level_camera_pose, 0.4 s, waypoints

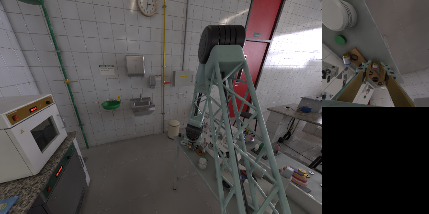R 263 675 755, 15 87 47, -95 0 30, 33. Base. Camera 713, 0 37 93, 100 0 0
R566669439515587547405500530033 B500500500

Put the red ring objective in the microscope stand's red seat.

R566670439515587547405500530033
